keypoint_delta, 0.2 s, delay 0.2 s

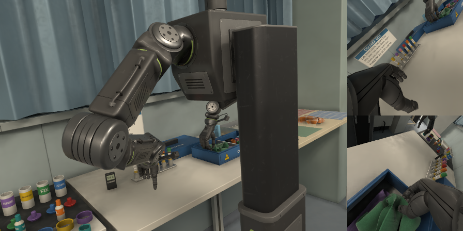R 149 416 1227, 20 97 16, -76 26 -59, 7, tips 13 30 104, 18 50 105, 4 49 104, -10 51 102, -23 51 92. L -113 385 843, -4 99 14, 28 14 -95, 56, tips 13 -5 105, 18 -74 105, 3 -74 105, -11 -74 103, -23 -76 91. Base. Camera 473, -2 19 98, 99 10 0

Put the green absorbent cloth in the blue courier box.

R497494496505499506489503493t500495501i500503501m499508501r500504500l500504500 L500500500501501496498499504t500500500i500500500m501500500r500500500l500500500 B500500500
